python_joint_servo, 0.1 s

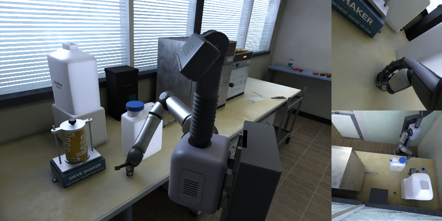R joints 107 45 34 123 -136 -74 143, 418 -210 19, 0 0 -100, 66 -75 0, 27, tips 13 19 104, 18 59 105, 3 60 105, -11 54 102. Torso joints 740. Base. Camera -29 535 769, 31 -86 -41, -93 -36 5
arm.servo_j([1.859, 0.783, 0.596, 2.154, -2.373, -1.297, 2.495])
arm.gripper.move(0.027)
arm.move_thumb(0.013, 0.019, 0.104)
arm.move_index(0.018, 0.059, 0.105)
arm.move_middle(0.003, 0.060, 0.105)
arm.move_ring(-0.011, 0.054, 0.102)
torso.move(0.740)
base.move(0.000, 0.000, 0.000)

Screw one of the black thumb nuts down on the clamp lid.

arm.servo_j([1.928, 0.812, 0.595, 2.198, -2.338, -1.311, 2.453])
arm.gripper.move(0.012)
arm.move_thumb(0.014, 0.037, 0.099)
arm.move_index(0.017, 0.049, 0.103)
arm.move_middle(0.004, 0.053, 0.103)
arm.move_ring(-0.011, 0.053, 0.102)
